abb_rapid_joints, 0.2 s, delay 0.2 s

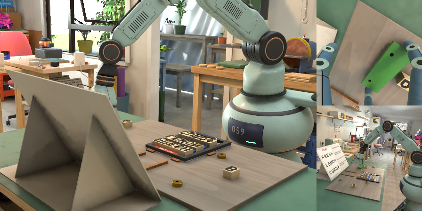R joints 22 43 87 12 33 151, 563 -218 45, 21 -1 -98, -98 3 -21, 142, tips 0 -78 148, 72 38 146, -71 37 147. Torso joints 290. Base. Camera 1264 735 412, -69 -68 -23, -70 71 2
MoveAbsJ [22.1,42.6,87.3,11.7,32.8,150.9], vmax, fine, tool0;
g_MoveTo 142.1;
Set_thumb [0.0,-77.6,147.6];
Set_index [72.3,38.5,146.1];
Set_middle [-71.1,37.3,147.2];
Set_torso [290.3];
Set_base [0.0,0.0,0.0];

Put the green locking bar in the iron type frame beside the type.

MoveAbsJ [23.6,36.5,93.7,20.4,35.5,121.5], vmax, fine, tool0;
g_MoveTo 130.1;
Set_thumb [0.0,-79.9,146.7];
Set_index [67.9,40.0,146.5];
Set_middle [-68.5,40.2,146.2];
